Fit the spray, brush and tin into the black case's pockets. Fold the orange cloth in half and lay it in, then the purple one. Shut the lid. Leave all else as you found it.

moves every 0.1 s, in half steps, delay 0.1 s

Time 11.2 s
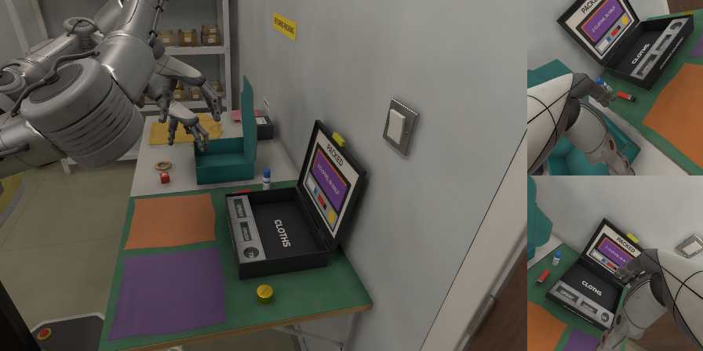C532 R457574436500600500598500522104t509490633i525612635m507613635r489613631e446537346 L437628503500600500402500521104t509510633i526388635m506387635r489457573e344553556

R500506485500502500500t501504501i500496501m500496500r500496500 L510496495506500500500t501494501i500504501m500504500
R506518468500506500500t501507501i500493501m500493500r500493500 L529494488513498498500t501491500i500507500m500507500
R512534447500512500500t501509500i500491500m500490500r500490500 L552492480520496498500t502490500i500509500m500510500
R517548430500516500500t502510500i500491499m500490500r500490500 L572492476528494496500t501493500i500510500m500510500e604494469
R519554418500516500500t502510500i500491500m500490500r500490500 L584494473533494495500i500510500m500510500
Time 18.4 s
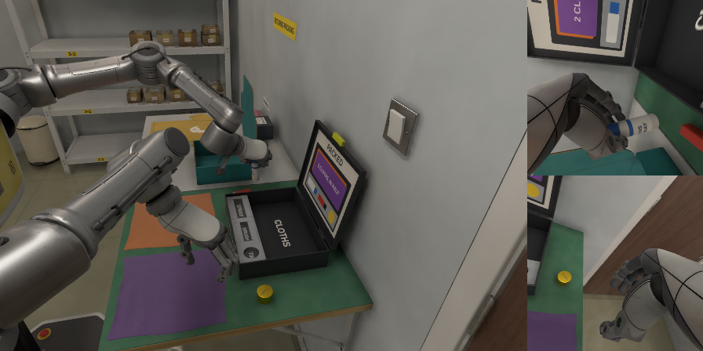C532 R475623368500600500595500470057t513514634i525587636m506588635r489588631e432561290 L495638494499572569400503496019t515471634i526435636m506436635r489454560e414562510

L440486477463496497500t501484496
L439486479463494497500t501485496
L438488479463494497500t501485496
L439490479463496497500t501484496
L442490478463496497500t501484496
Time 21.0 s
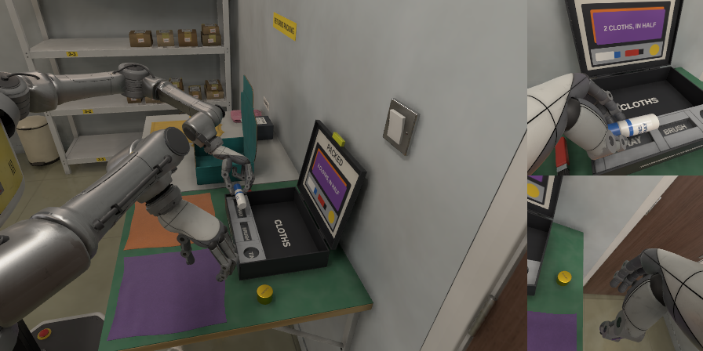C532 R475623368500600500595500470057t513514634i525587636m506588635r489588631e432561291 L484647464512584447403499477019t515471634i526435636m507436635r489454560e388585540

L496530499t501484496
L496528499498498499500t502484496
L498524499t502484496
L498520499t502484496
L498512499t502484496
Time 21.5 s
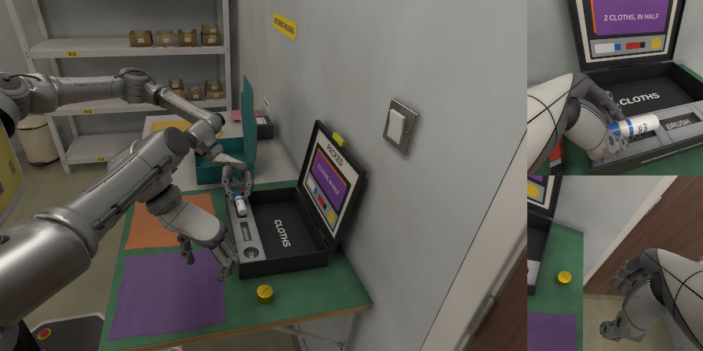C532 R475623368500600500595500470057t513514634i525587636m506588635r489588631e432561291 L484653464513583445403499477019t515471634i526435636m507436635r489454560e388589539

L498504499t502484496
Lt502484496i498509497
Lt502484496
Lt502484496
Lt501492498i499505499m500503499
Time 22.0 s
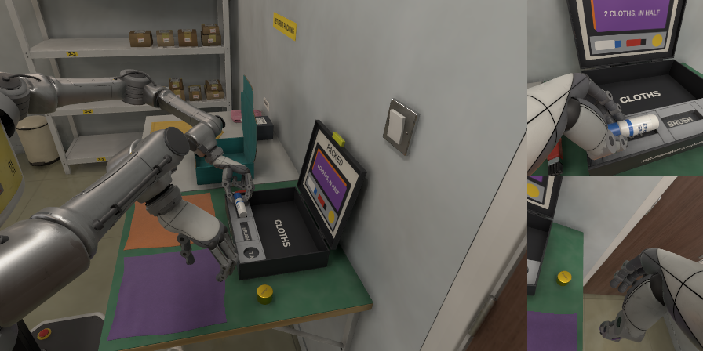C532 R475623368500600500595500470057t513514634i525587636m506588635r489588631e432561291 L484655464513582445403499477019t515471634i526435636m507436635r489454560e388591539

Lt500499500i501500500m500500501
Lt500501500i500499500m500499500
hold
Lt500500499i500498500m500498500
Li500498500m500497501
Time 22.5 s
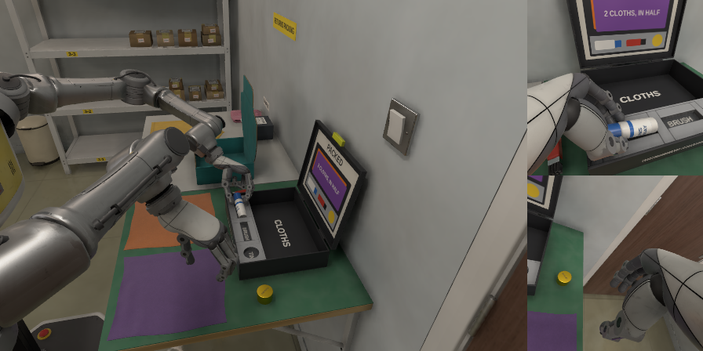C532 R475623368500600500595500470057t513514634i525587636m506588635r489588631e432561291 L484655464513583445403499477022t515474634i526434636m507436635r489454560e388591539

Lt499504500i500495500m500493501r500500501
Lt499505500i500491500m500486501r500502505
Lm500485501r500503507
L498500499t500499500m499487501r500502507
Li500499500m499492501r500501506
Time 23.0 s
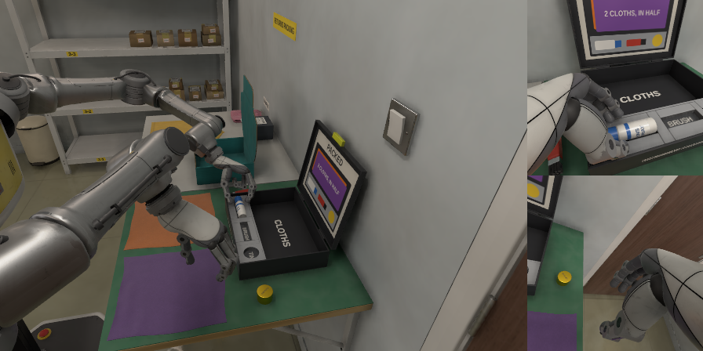C532 R475623368500600500595500470057t513514634i525587636m506588635r489588631e432561291 L484655464513583445403499477038t514478634i526425636m507424634r489456566e388591539

Lt501497500
Lt500497500m500498501
Lm500499501
Lm500500501
L496488499t500503500i499497499m500497501
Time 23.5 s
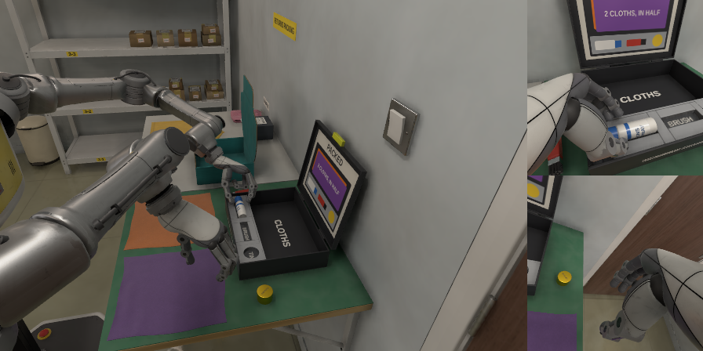C532 R475623368500600500595500470057t513514634i525587636m506588635r489588631e432561291 L484655464513583445403500477035t515474634i526424636m507421635r489457571e388591539

L496464499
L498436499500498500500m500499500
L497416503501494502500m500502500
L497416510503486505500
L497430516505476510500m500502500e509448497
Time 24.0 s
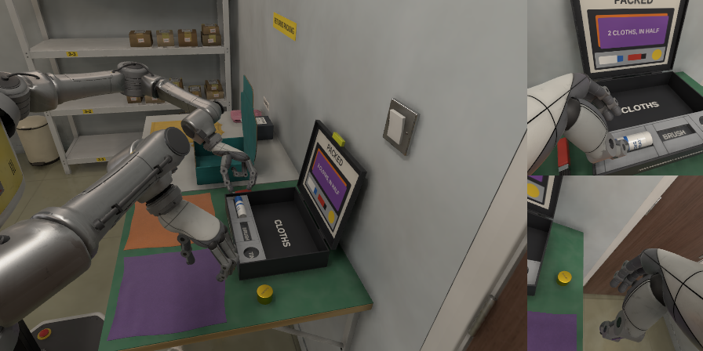C532 R475623368500600500595500470057t513514634i525587636m506588635r489588631e432561291 L484641465514583446404499473040t514477634i525421635m507420636r489457571e387584540

L497442522507468512500e512448493
L497446522507466512500
L499450523509464513500
L499452523509464513500
L499458523509466513500
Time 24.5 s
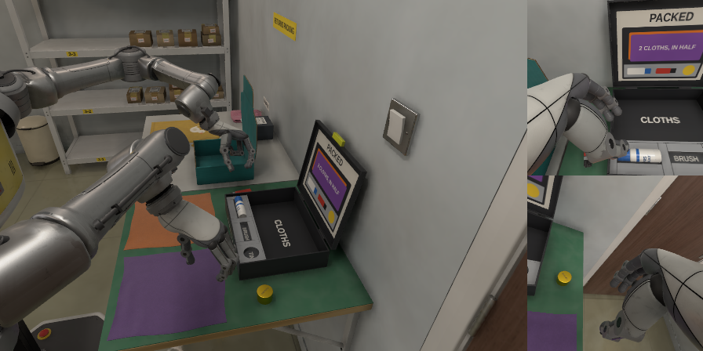C532 R475623368500600500595500470057t513514634i525587636m506588635r489588631e432561291 L484627471520587456417491445039t514477634i525421635m507421636r489457571e389571539

L497466522509466513500
L498476520509464513500
L500484519508464515500
L500496519508466515500
L499506518509466513500
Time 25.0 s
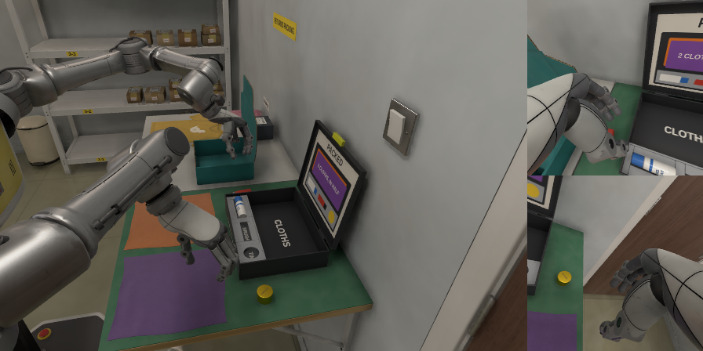C532 R475623368500600500595500470057t513514634i525587636m506588635r489588631e432561291 L485620478521592468440486421039t514477634i525421635m507421636r489457571e394563534

L499516518509464513500
L499526516509464513500
L501536517509466513500
L501544517509466513500
L499550516509464513500
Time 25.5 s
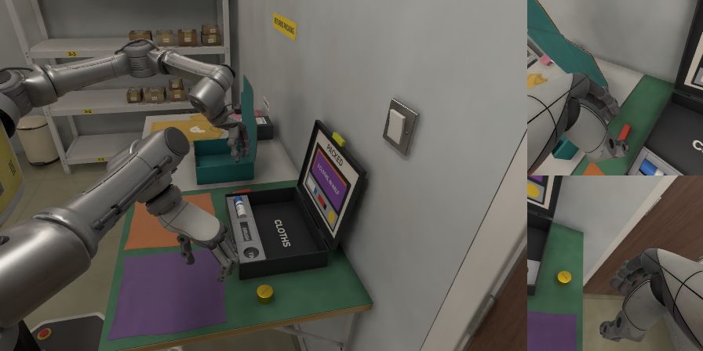C532 R475623368500600500595500470057t513514634i525587636m506588635r489588631e432561291 L485627483518596480470486406039t514477634i525421635m507421636r489457571e402563526

L500550515507464512500
L500550515507466512500
L499550516509466513500
L499550516509466513500
L500550515509466513500
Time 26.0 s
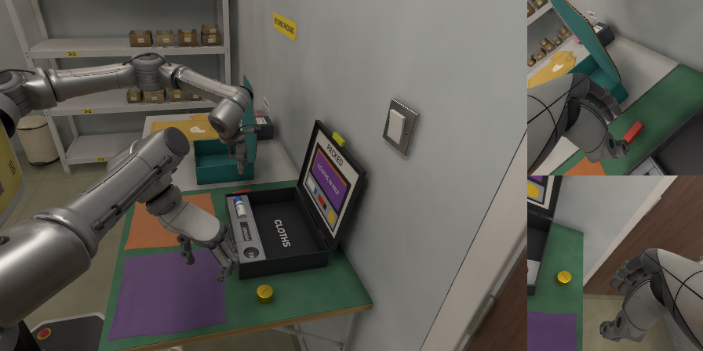C532 R475623368500600500595500470057t513514634i525587636m506588635r489588631e432561291 L485641488510599491504491400039t514477634i525421635m507421636r489457571e410570516

L500550515507466511500
L499548516507468511500
L500540515505472510500
L499528510505480506500
L498516506503488503500
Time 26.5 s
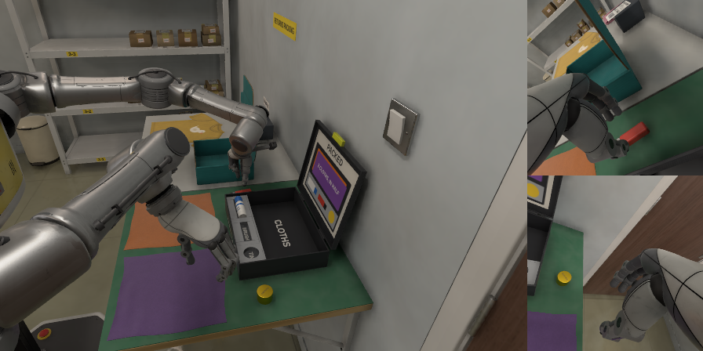C532 R475623368500600500595500470057t513514634i525587636m506588635r489588631e432561291 L485654492501600498533498406039t514477634i525421635m507421636r489457571e417580504

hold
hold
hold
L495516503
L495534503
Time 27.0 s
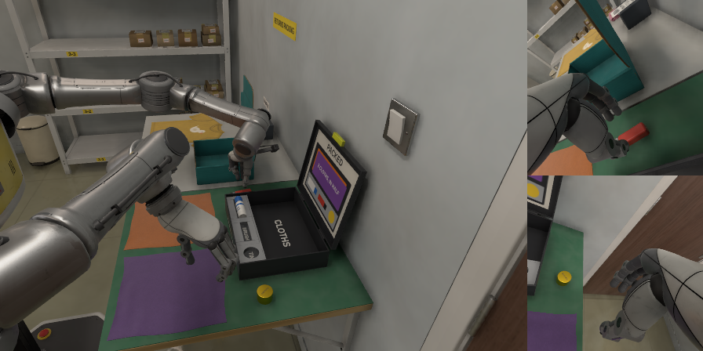C532 R475623368500600500595500470057t513514634i525587636m506588635r489588631e432561290 L485655492500600500536500407039t514477634i525421635m507421636r489457571e418581502

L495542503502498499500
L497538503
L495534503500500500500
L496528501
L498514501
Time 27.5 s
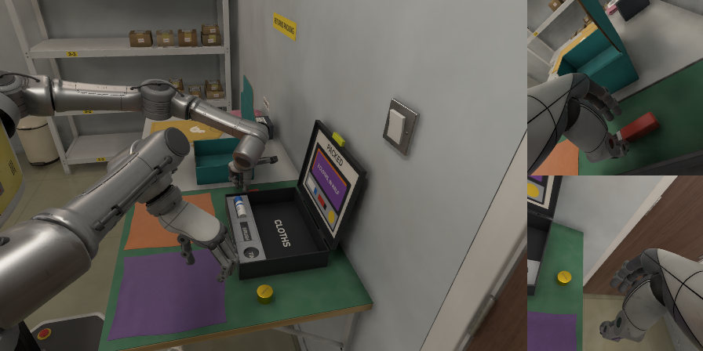C532 R475623368500600500595500470057t513514634i525587636m506588635r489588631e432561290 L485666493500600500537500407039t514477634i525421635m507421636r489457571e418587500

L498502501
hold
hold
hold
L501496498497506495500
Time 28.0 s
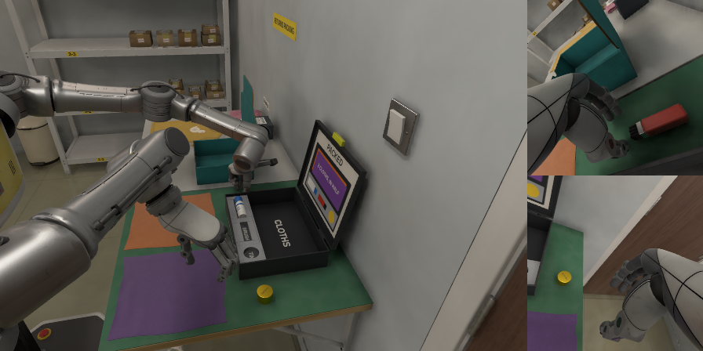C532 R475623368500600500595500470057t513514634i525587636m506588635r489588631e432561290 L485667493500600500537500407039t514477634i525421635m507421636r489457571e418588499

L506494495495510490500
L506492494491514489500
L510490495491516489500
L520494498493514489500
L531496501495510490500
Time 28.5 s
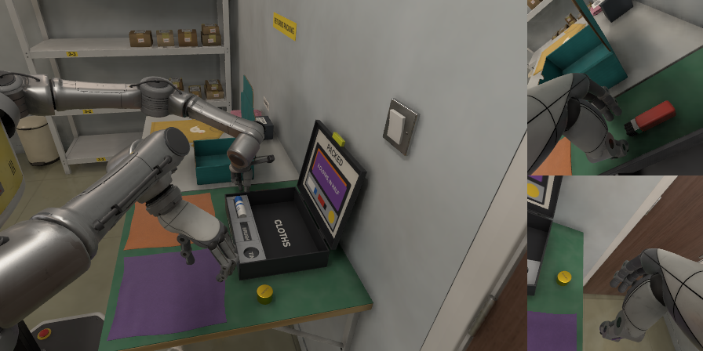C532 R475623368500600500595500470057t513514634i525587636m506588635r489588631e432561290 L488666491508600494526492404039t514477634i525421635m507421636r489457571e416587504

L540502506495506494500
L545504510
L541504509
L535502509
L519500506
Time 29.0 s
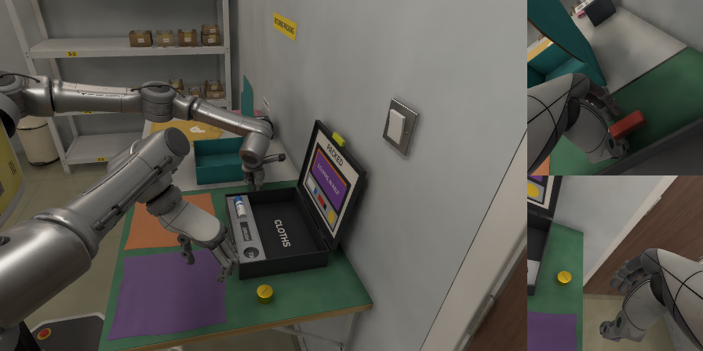C532 R475623368500600500595500470057t513514634i525587636m506588635r489588631e432561291 L499667493510599491522489403039t514477634i525421635m507421636r489457571e419588497

hold
hold
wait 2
R498498501
L496498501
L494498500
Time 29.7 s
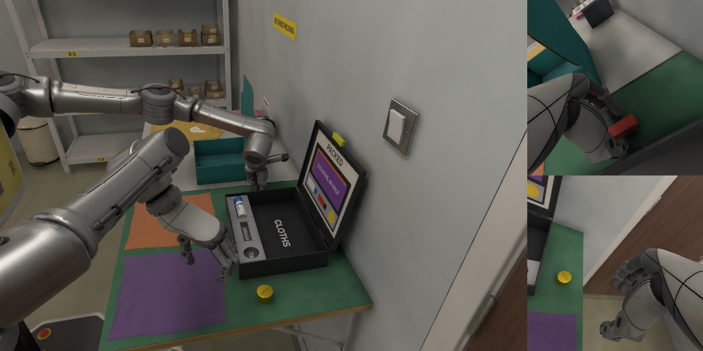C532 R475623368500600500595500470057t513514634i525587636m506588635r489588631e432561290 L501667493511599492522489403039t514477634i525421635m507421636r489457571e420589494

hold
hold
hold
Lt500497500i500502500m500504499
Lt501495500i500503500m500505499
Li500503500m500505500
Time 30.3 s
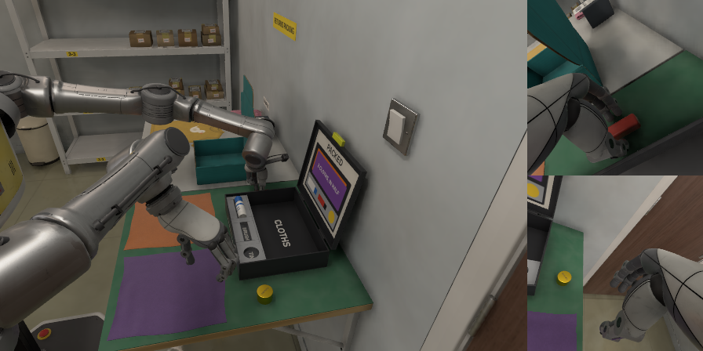C532 R475623368500600500595500470057t513514634i525587636m506588635r489588631e432561291 L501667493511599492522489403036t514476634i525423635m507424635r489457571e420589494

Lt501496500i500503500m500504500
Lt501497500i500503500m500504500
Lt501497500i500503500m500504500
Lt501497500i500503500m500504500
Lt501496500i500503500m500504500
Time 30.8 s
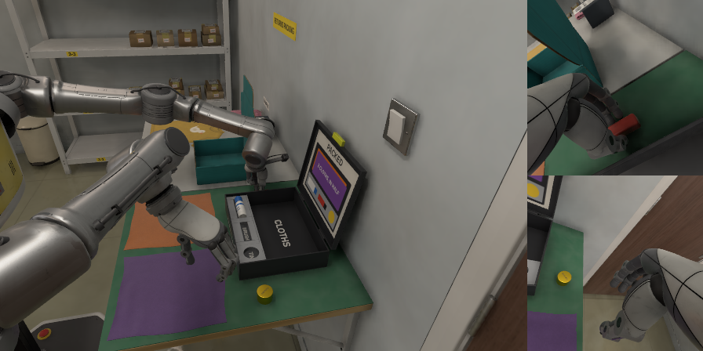C532 R475623368500600500595500470057t513514634i525587636m506588635r489588631e432561291 L501667493511599492522489403024t515470634i525427635m507431635r489457571e420589494

Li500503500m500504500
Lt501497500i500503500m500504500
Lt500501500i500503500m500499500
Li500503501
L498490501i500503501
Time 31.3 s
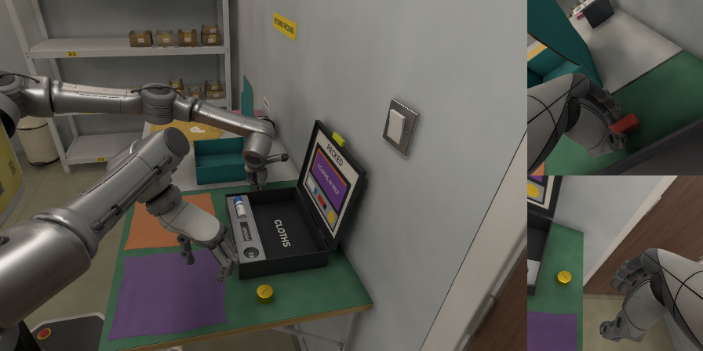C532 R475623368500600500595500470057t513514634i525587636m506588635r489588631e432561291 L501667493511599492522489403019t515468634i525432635m507433635r489457571e420589494

L498474501i500505500
L496454501i500507499
L495442503i500506500
L497444503i500505500
L498458501i500505500
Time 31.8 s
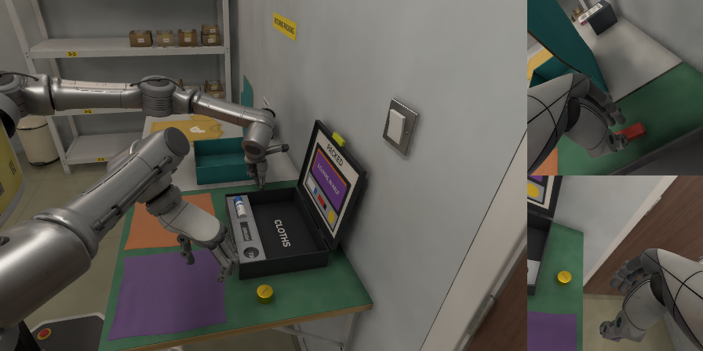C532 R475623368500600500595500470057t513514634i525587636m506588635r489588631e432561290 L501657493511599492522489403016t515469634i525440636m507432635r489457571e420584497

L496474501t500497499i500502499m500502499
L498486499t501491498i499503498m500505498r500499499
Lt500497500i500502500m500503500r500500501
Lt500498501m500503501
L496500501t500499501m500503501
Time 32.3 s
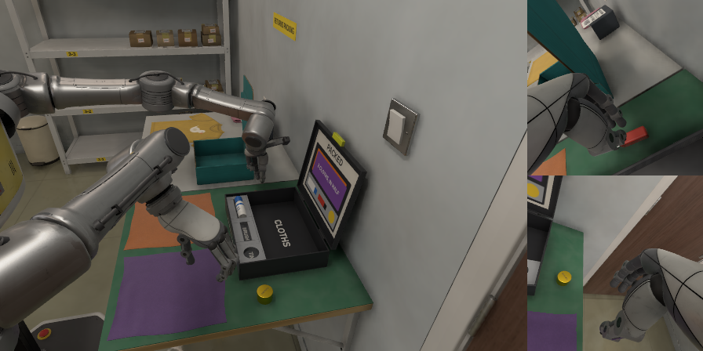C532 R475623368500600500595500470057t513514634i525587636m506588635r489588631e432561291 L501653493511599492522489403007t516464633i525445635m507436635r489457571e420580498

Lt500497500m500504500
Lt501496500m500505500
Lt500500501i500492500m500498500
L498504501501502502500t499504500i500487501m500493500
L498512499503504503500t499508500i500486500m500490500
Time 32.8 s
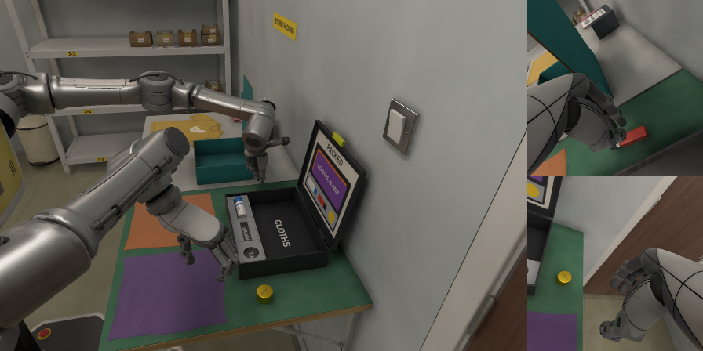C532 R475623368500600500595500470057t513514634i525587636m506588635r489588631e432561291 L501653493511599492522489403005t517461635i525441635m507439635r489457572e420580498

L498516499503504505500t498510500i500488500m500489500
L498516501503504505500t498510500i500490500m500490500
L498516499503506505500t499507500
L496516499505506506500
L496514499505506506500
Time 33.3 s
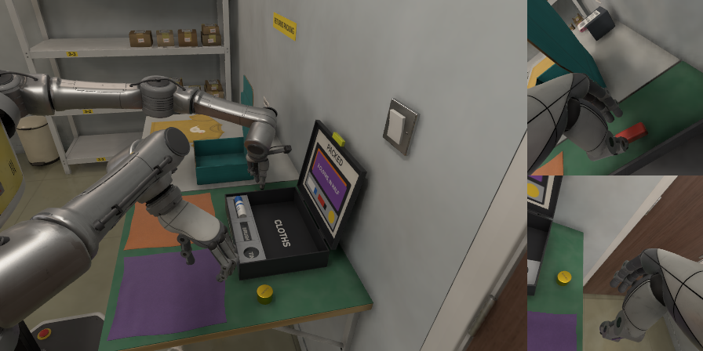C532 R475623368500600500595500470057t513514634i525587636m506588635r489588631e432561291 L501658493505600494518493402034t514474634i525424636m507424635r489457572e421583494

L498514499503506505500
L498514501503504503500
L498514501503504503500
L496518499
L496524501
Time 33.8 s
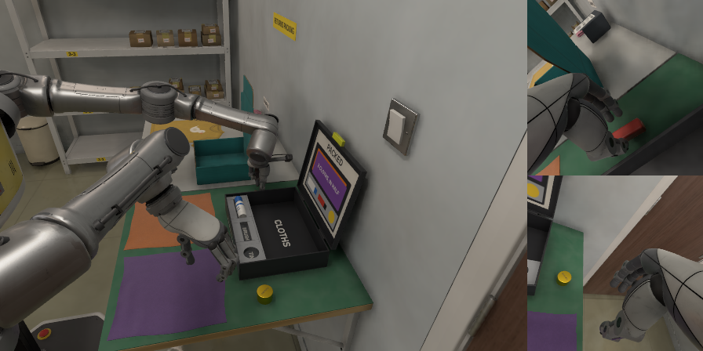C532 R475623368500600500595500470057t513514634i525587636m506588635r489588631e432561291 L501663493501600497513497401035t514475634i525424636m507424635r489457572e422586489

L496526501
L496522501
L496512501
hold
hold
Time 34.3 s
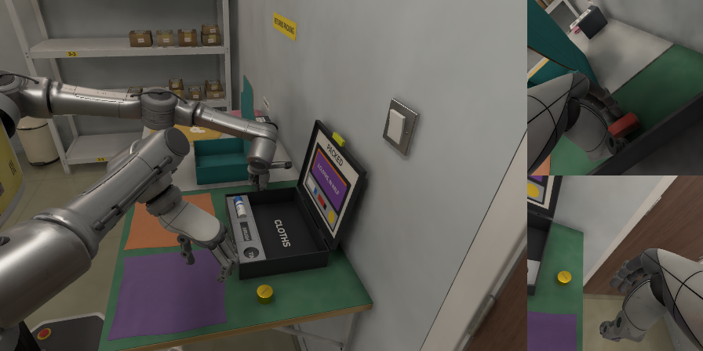C532 R475623368500600500595500470057t513514634i525587636m506588635r489588631e432561291 L501668493500600497513497401035t514475634i525424636m507424635r489457572e423589486

hold
Lt501495500i500505500m500503500
Lt501494500i500506500m500505500
Lt501494500i500507500
Lt501495500i500507500m500505500
Lt501496500i500507499m500505500
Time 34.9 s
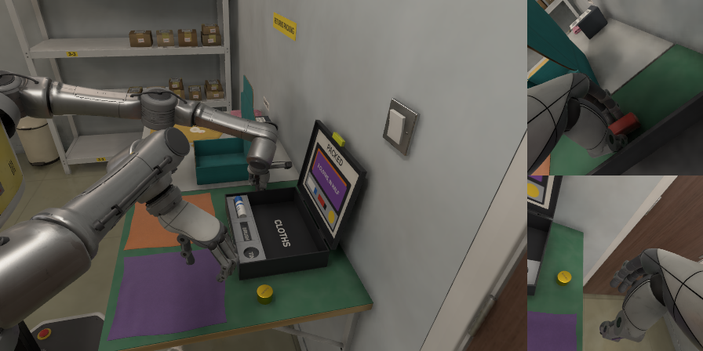C532 R475623368500600500595500470057t513514634i525587636m506588635r489588631e432561291 L501668493501600497513497401023t515469634i525431636m507428635r489457572e423589486

Lt501496500i500507499m500505500
Lt500501500i500501500m500505500
Lm500505500
L496490501t501494498i499503499m500501499r500500499
L496474501t502486497i499506498m500502498r500500497
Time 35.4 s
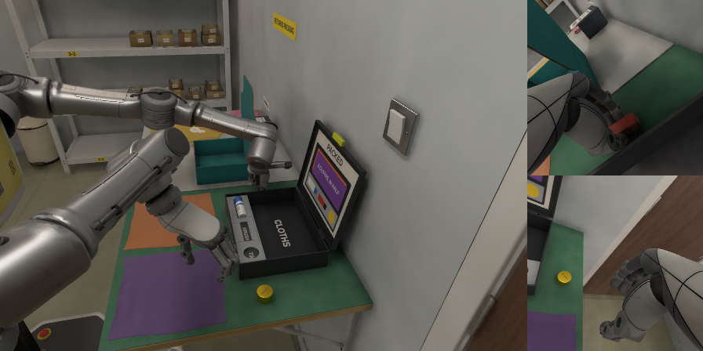C532 R475623368500600500595500470057t513514634i525587636m506588635r489588631e432561291 L501668493501600497513497401018t515469635i526435636m507435636r489457572e423589486

L495454503t502482495i499508497m500504497
L495442503t501484495m500506497r500500497
L496444501t501486496i499509497r500500497
L498456501t501486496r500500497
L498474501t501486496r500499497
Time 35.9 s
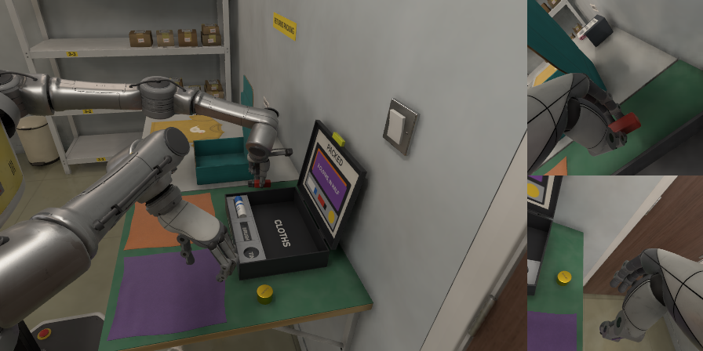C532 R475623368500600500595500470057t513514634i525587636m506588635r489588631e432561290 L501656493501600497513497401015t516466634i526435636m507434635r489457567e422582491

L496488501t501486496r500499497
Lt501486496r500499497
Lt501486496r500499497
Lt501486496
L495490496500504500500t501486496r500499498
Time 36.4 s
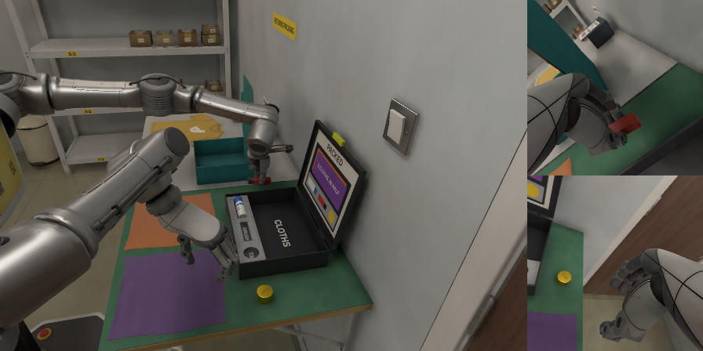C532 R475623368500600500595500470057t513514634i525587636m506588635r489588631e432561291 L501654493501600497513497401015t516466634i526435636m507434635r489455562e422580491

L494476486498512499500t501486496r500499499
L492458472498520499500t501486496r500499499
L489444461498528499500t501486496
L489436455499534498500t501486496
L488432450499536498500e491464522
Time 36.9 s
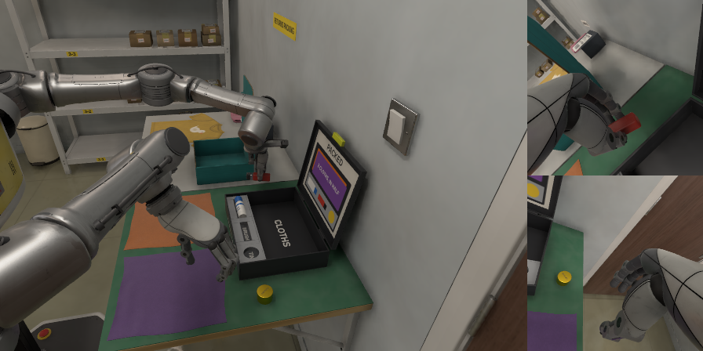C532 R475623368500600500595500470057t513514634i525587636m506588635r489588631e432561290 L500645486501600496496496400015t516466634i526435636m507434635r489454560e421574496

L488430450498536499500e490466518
L489432453498536499500
L490438451498536499500
L488446450496536499500
L488458450496536499500
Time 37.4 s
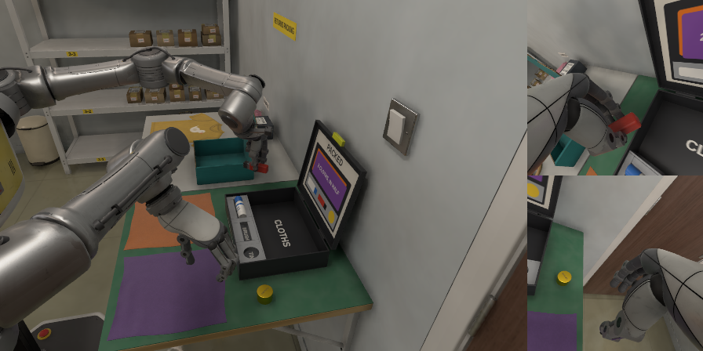C532 R475623368500600500595500470057t513514634i525587636m506588635r489588631e432561291 L498628472501600495463496407015t516466634i526435636m507434635r489454560e418563502

L488468450498536499500
L489482448498536499500
L489494446497536497500
L489506448497536497500
L487518448498536499500
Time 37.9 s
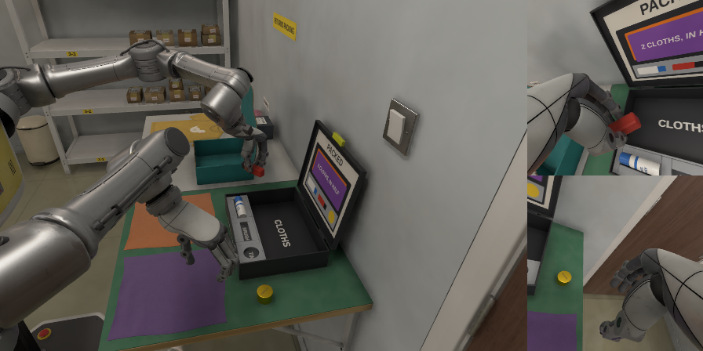C532 R475623368500600500595500470057t513514634i525587636m506588635r489588631e432561291 L495622458501600493434495425015t516466634i526435636m507434635r489454560e416559504

L487532448498536499500
L487546446497536497500
L487554446497536497500
L487558446499536498500
L489558448499534498500
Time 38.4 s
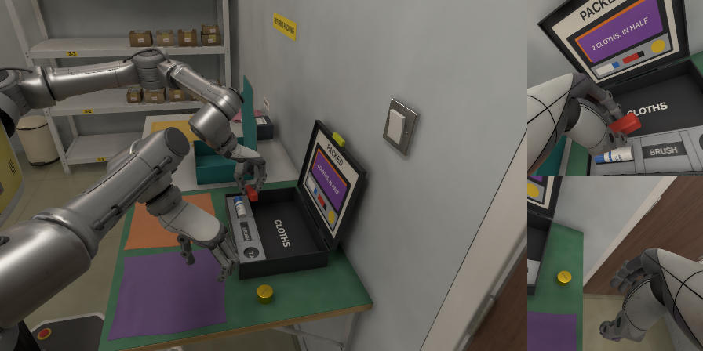C532 R475623368500600500595500470057t513514634i525587636m506588635r489588631e432561291 L493634443500600492413496452015t516466634i526435636m507434635r489454560e418564503

L489556448496534499500
L490548457496528499500
L492536470499520498500
L495520484499512498500
L495506494
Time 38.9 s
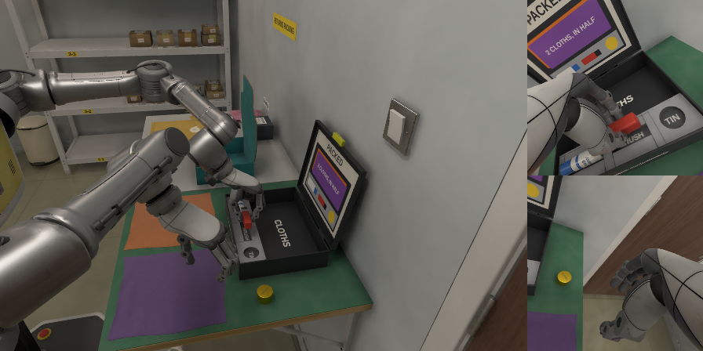C532 R475623368500600500595500470057t513514634i525587636m506588635r489588631e432561291 L491646431499600492403497475015t516466634i526435636m507434635r489454560e419573500

hold
hold
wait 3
L499498502
hold
hold
